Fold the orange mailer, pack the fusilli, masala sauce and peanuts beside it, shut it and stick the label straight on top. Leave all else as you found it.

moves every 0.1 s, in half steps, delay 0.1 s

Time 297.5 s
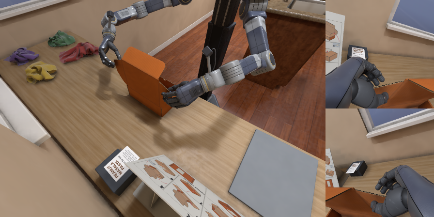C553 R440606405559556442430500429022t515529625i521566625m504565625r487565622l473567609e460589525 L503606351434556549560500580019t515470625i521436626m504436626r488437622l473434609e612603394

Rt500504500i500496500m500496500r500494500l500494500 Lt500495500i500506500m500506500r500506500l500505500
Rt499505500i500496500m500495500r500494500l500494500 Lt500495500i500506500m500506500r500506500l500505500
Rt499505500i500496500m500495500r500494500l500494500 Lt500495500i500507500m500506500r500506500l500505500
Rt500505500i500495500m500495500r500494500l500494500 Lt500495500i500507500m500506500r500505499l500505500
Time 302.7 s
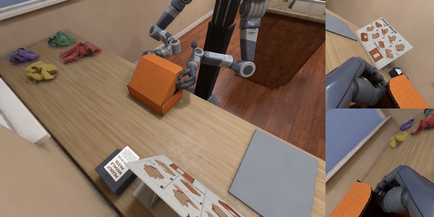C553 R471624423463517409407499537000t516541624i521554625m503553625r488551621l473551610e486628528 L516624384415517449449500586000t515460624i522448625m504447625r487450622l473451609e618638429

Lt503461477m499512493
Rt503538478m502487493 Li497523488m496510495
L492508502t502471486i497517493m498507497r501504498
L497506497505508494500t501491497i499505498m504502499r500501499
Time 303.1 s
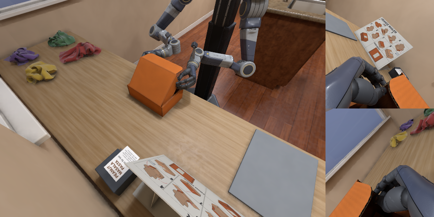C553 R471624423463517409407499537000t515541624i521554625m503553625r488551621l473551610e486628528 L516624384415517450449500586000t515460624i522447625m504447625r487450622l473451609e618638429

L504502499505512494500t501501500i499500500m505499500r500499500l500499500
L521500521t499502500i497498500m503497501r500498500l500497500
R505508496 L542500542t500502499i500497499m502496500r500497500l500496500e542504523
R506506498501496498500 L561492544t500503500i500496499m501495500r500495500l500495500e560490505
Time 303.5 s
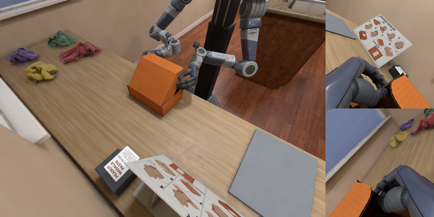C553 R471624422464517408407499537000t515541624i521553625m502553625r488551621l473551610e486628528 L519624387413519454453500588004t516463625i523445626m509445626r487448622l473449609e625638432

L575488534t499511500i500488500m499490500r500485500l499483500e572474482
L573492522t499510500m497491500e569464473
L559496515t499506500i500493501l500490500
L532498509501500498500t500501500i498498500m497497500l501495500
